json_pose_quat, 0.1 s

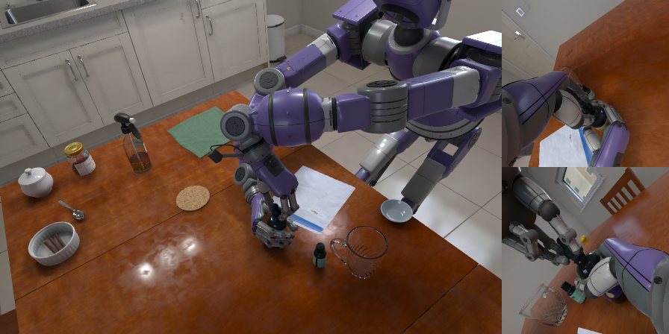R 610 126 819, -34 93 -11, 94 35 5, 0, tips 23 36 120, 23 56 123, 6 46 121, -12 54 119. L 619 91 880, 0 -1 -100, 26 -97 1, 16, tips 15 -33 125, 24 -66 125, 6 -61 125, -10 -43 56. Camera 910 519 1487, -36 -65 -67, -83 55 -9
{"right": {"position": [0.610, 0.126, 0.819], "rotation": [0.537, -0.411, -0.621, -0.396], "gripper": 0.000, "thumb": [0.023, 0.036, 0.120], "index": [0.023, 0.056, 0.123], "middle": [0.006, 0.046, 0.121], "ring": [-0.012, 0.054, 0.119]}, "left": {"position": [0.619, 0.091, 0.880], "rotation": [0.004, 0.992, 0.130, 0.001], "gripper": 0.016, "thumb": [0.015, -0.033, 0.125], "index": [0.024, -0.066, 0.125], "middle": [0.006, -0.061, 0.125], "ring": [-0.010, -0.043, 0.056]}}

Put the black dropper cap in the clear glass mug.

{"right": {"position": [0.609, 0.123, 0.807], "rotation": [0.539, -0.413, -0.617, -0.398], "thumb": [0.021, 0.069, 0.104], "index": [0.019, 0.034, 0.114], "middle": [0.004, 0.040, 0.119], "ring": [-0.012, 0.053, 0.119]}, "left": {"position": [0.620, 0.094, 0.881], "rotation": [0.000, 0.990, 0.138, 0.001], "gripper": 0.001, "thumb": [0.018, -0.050, 0.119], "index": [0.023, -0.061, 0.124], "middle": [0.006, -0.057, 0.123], "ring": [-0.010, -0.043, 0.055]}}
